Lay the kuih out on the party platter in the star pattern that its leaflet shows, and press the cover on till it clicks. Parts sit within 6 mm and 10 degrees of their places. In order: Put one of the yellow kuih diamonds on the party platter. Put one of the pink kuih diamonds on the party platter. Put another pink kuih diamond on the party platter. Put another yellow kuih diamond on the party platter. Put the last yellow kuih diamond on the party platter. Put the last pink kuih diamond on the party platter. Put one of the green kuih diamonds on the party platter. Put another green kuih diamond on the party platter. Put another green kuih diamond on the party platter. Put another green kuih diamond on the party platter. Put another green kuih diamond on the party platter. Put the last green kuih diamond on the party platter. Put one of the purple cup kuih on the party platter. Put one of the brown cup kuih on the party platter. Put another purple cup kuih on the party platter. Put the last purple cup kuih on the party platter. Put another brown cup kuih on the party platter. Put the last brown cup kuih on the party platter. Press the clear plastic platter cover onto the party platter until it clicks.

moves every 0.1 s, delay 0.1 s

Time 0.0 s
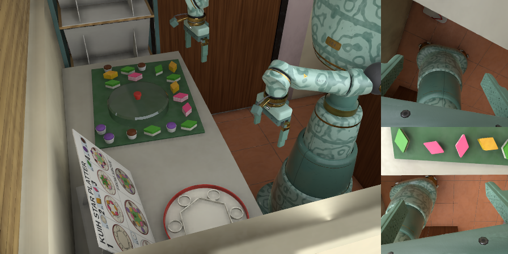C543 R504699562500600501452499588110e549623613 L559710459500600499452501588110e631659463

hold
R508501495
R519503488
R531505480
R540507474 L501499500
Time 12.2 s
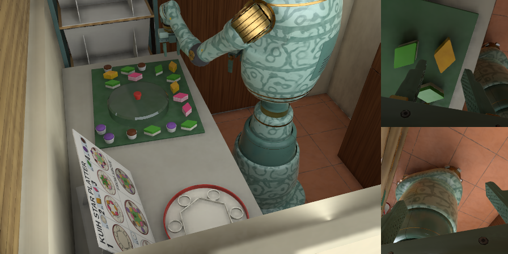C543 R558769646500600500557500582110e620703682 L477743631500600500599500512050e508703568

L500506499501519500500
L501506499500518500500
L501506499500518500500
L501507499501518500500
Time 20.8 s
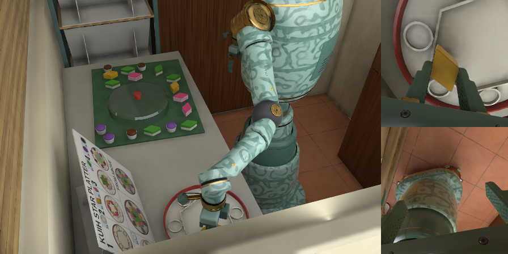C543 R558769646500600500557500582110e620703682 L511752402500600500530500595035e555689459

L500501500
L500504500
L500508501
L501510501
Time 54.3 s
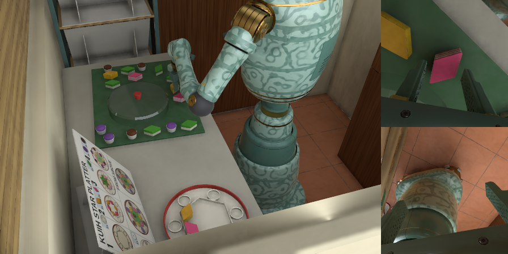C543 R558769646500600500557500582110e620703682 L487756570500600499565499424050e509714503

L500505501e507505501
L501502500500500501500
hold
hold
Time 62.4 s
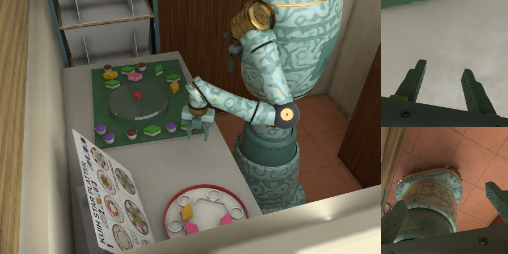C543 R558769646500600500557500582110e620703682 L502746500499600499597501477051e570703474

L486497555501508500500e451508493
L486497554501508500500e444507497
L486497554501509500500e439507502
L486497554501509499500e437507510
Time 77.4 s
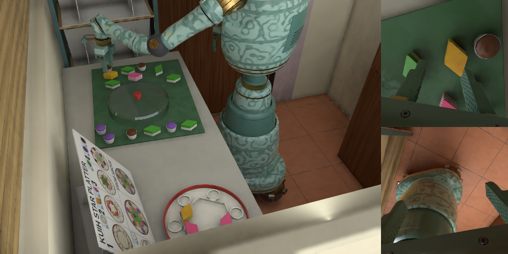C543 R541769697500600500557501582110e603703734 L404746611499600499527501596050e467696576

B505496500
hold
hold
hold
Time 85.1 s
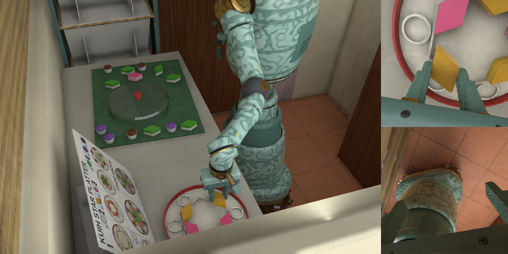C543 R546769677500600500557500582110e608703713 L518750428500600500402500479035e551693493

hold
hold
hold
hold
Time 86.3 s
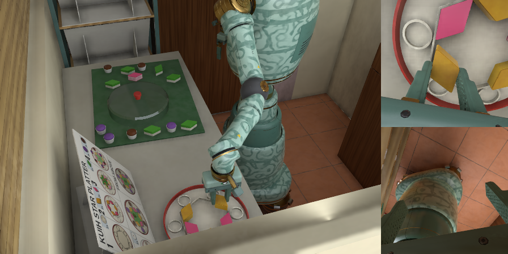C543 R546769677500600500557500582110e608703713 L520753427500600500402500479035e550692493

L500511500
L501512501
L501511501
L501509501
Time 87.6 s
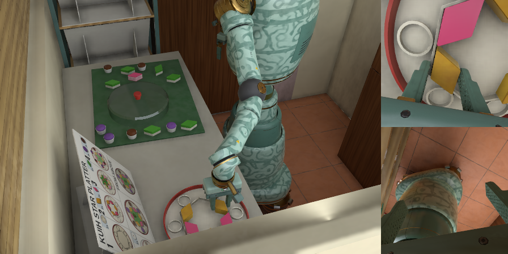C543 R546769677500600500557500582110e608703713 L520759427499600500402499478041e549694494

hold
L500495501
L499487502500501500500
L495483509500503500500
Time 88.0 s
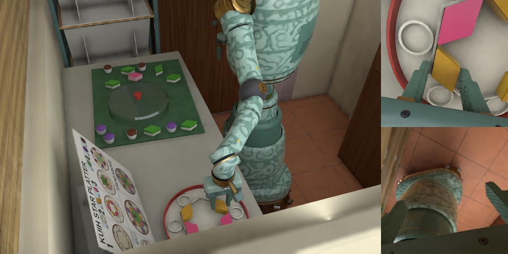C543 R546769677500600500557500582110e608703713 L520757428500600500402499479041e550694494

L489484522500506500500
L483488535501509500509
L479490544501512500500
L476491549501514500500e514514518
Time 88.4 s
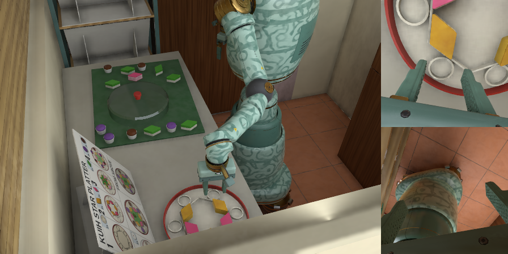C543 R546769677500600500557500582110e608703713 L514751441500600499400500492050e558698500

L475492551501515500500
L475494551501516500500
L475495551502516500500
L475494551502516500500e504504506
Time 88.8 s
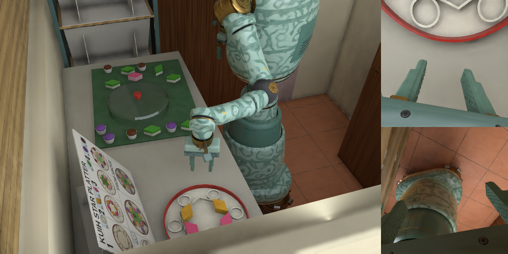C543 R546769677500600500557500582110e608703713 L503747463500600499401500515050e563702505

L476494552501517500500e500504505
L475495552501517500500e498502501
L475496551502518500500e494501497
L475496551502518500500e489501495
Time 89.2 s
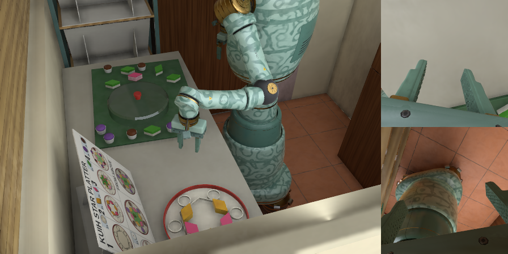C543 R546769677500600500557500582110e608703713 L493745485500600499408500539050e562703506

L475495551501518500500e485500493
L475495551501518500500e480500491
L475496552501519500500e475500490
L475496551501519500500e470500490
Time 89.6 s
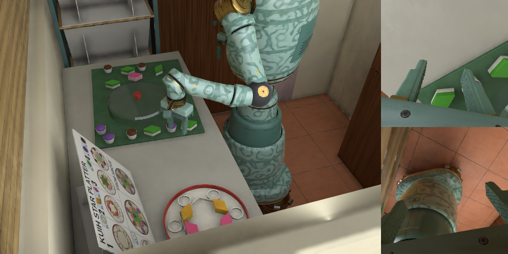C543 R546769677500600500557500582110e608703713 L483743507500600499422500563050e554703502

L475496551501518500500e464500491
L475496551501518500500e459500492
L475496552501519500500e454500495
L475496552501519500500e450500499
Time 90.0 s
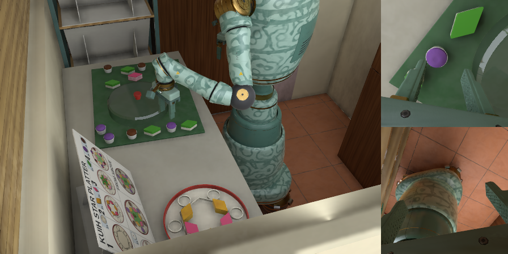C543 R546769677500600500557500582110e608703713 L472742529500600499442501582050e537703499

L474496552501519500500e447499503
L475497552501518500500e446499509
L475496551501518500500e447499515
L475496551501518501500e449501522
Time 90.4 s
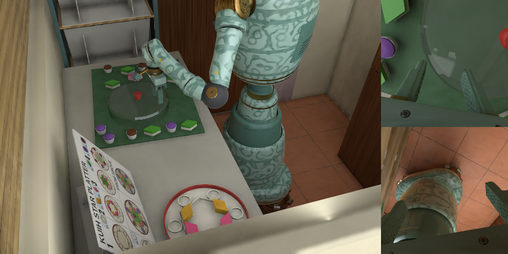C543 R546769677500600500557500582110e608703713 L461740554500600499470501595050e513702503

L475496552501518501500e452503529
L475497552501518500500e456504535
L474497552501517500500e458501537
L475499552502516501500
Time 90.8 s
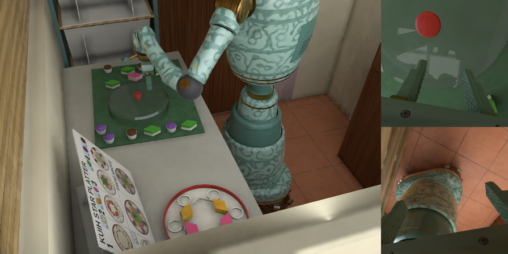C543 R546769677500600500557500582110e608703713 L452739574500600498492502600050e493703517

L475501551502516501500
L475502552501516501500e475503549
L476504552501515501500
L476508549501514501500
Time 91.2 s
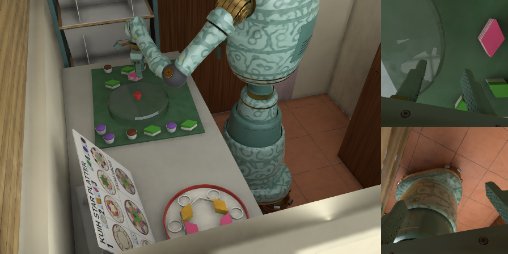C543 R546769677500600500557500582110e608703713 L440741598500600500518500598050e482704539

L478512546501513501500
L483515536500510501500
L490518521500507501500
L496515508
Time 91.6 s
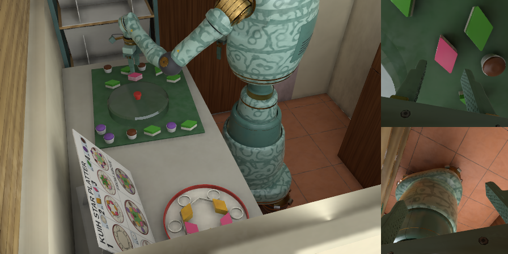C543 R546769677500600500557500582110e608703713 L434748611500600499530501595050e480705557

hold
hold
hold
hold
hold
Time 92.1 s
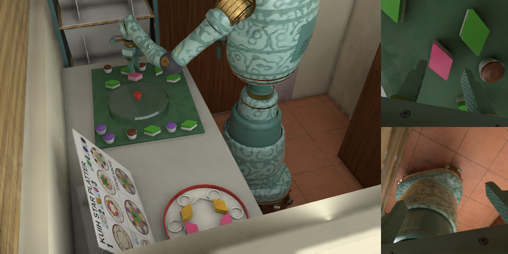C543 R546769677500600500557500582110e608703713 L434749611499600500530501595050e481706557

L500500499
hold
L500499499
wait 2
L500506498500501500500
L500512496
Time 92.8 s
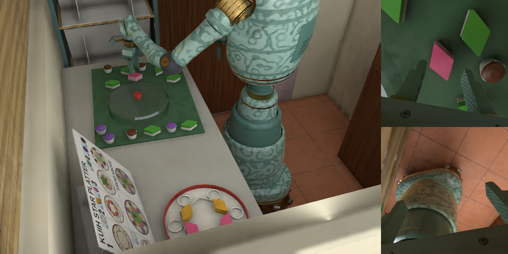C543 R546769677500600500557500582110e608703713 L434750611499600499531501595050e481706557

L501515496
L501514498
L501512500
L500508500
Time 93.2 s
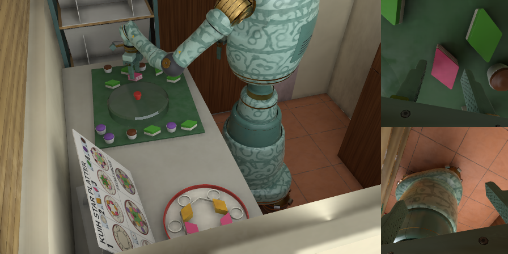C543 R546769677500600500557500582110e608703713 L434756610499600500531501595050e482707556

L500504499
hold
hold
L500500500500500500482
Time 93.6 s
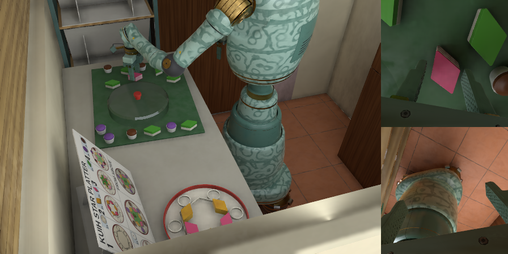C543 R546769677500600500557500582110e608703713 L434757609499600500531501595050e483708556

hold
L501499500
hold
L500498500500500501496
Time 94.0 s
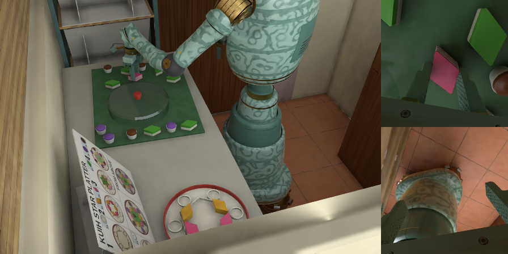C543 R546769677500600500557500582110e608703713 L434757610499600499531501595035e483708556

L500488499
L502476496
L505466486
L509461476500500499500
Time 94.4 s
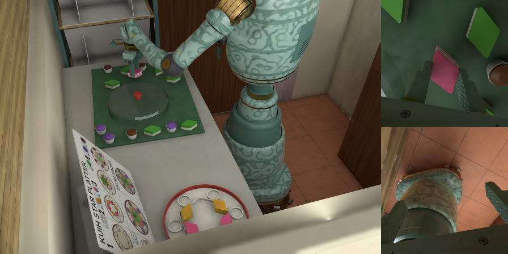C543 R546769677500600500557500582110e608703713 L435748607498600500531501595035e482706552

L514466465e498492462
L517475457e499485450
L519486452e503480442
L520493449e511482443
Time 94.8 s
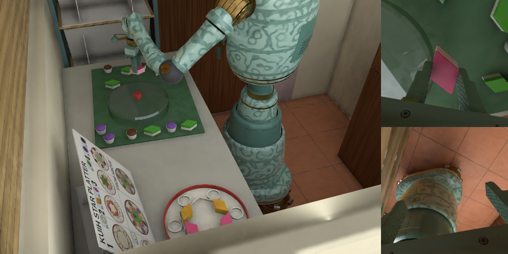C543 R546769677500600500557501582110e608703713 L441737590498600500531501595035e482701532

L521497448e519485446
L521498449e524485449
L521498449499499499500e528483452
L521498448e532483456
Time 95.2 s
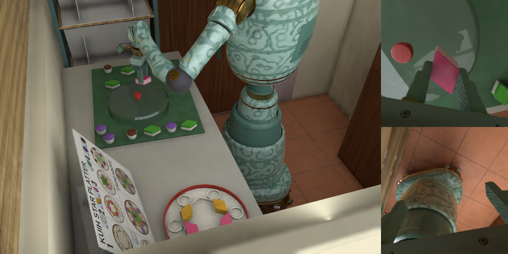C543 R546769677500600500557501582110e608703713 L450736568498600500531500595035e492694509

L521498448e537486461
L521497449e543492467
L521497449e547498476
L521497448e550502482
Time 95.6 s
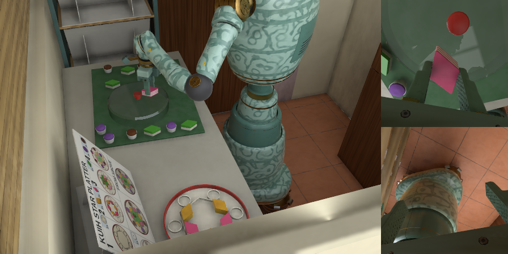C543 R546769677500600500557501582110e608703713 L460735544499600501531500595035e510692495

L521497448e550504488
L521497448e549504493
L520497448e546503497
L521497448e543503500
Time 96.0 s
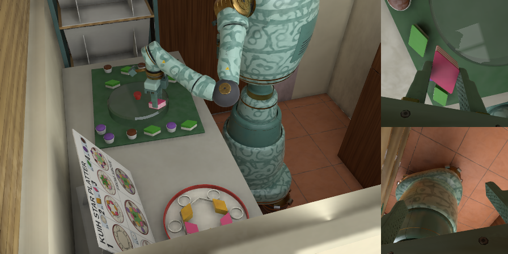C543 R546769677500600500557500582110e608703713 L468734525499600500531500595035e532694492

L521497448e539503503
L521498448e535503505
L522499448e530502506
L522500448e525503507
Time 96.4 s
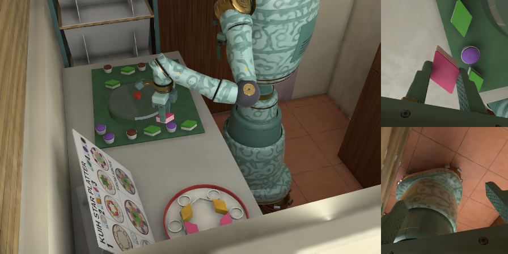C543 R546769677500600500557500582110e608703713 L476733503499600500531500595035e547695494

L521500448499499500500e520504508
L521501448e515505508
L522502449e510506508
L522503449e505507507
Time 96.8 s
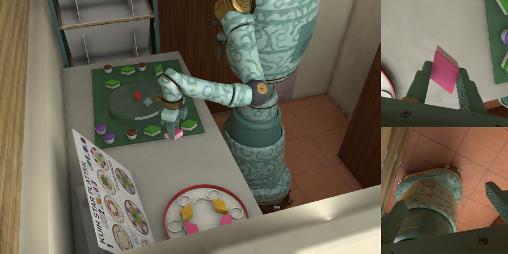C543 R546769677500600500557500582110e608703713 L486733478499600500531500595035e554697497

L522505449e503501502
L522506449e501497498
L522507449e495500499
L522509449e488504499
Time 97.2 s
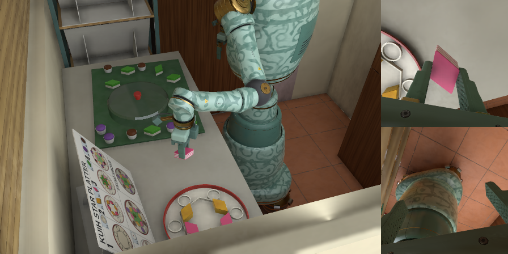C543 R546769677500600500557500582110e608703713 L493735459499600501531500595035e553697497

L521511450e484503498
L520514452e482500495
L520520455
L518524460
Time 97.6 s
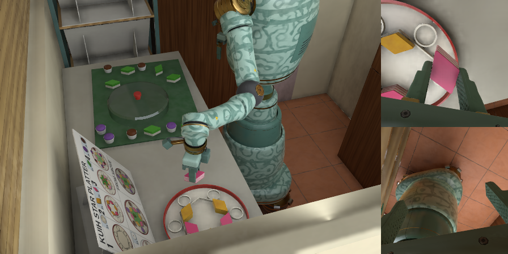C543 R546769677500600500557500582110e608703713 L502742438499600501531499595035e546697495

L512524474
L506522488
L503514496
hold
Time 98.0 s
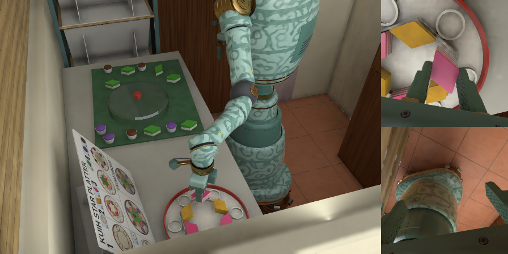C543 R546769677500600500557500582110e608703713 L505751431499600500531501595035e542696494

hold
L500500500
hold
L500502500
L501505500
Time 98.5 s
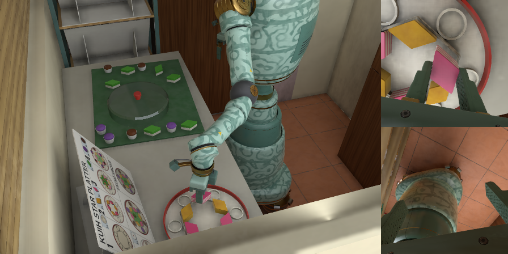C543 R546769677500600500557500582110e608703713 L505751431499600500531501595035e542696494

L501508500
L501511500
L501512500
L500511501
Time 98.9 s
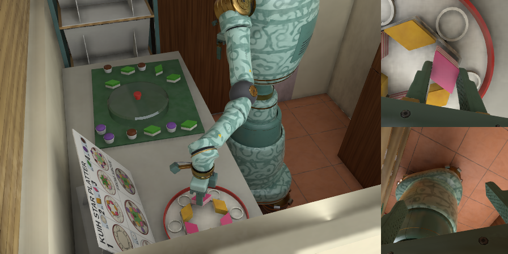C543 R546769677500600500557500582110e608703713 L505756431499600500531500595035e541697494

L500509502
L500506502
L500503501
hold
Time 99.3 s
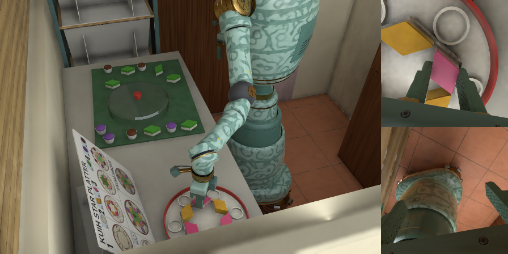C543 R546769677500600500557500582110e608703713 L505759432499600500531501595035e541698495

hold
L500500500500499500514
L500500500500499500506
hold
hold
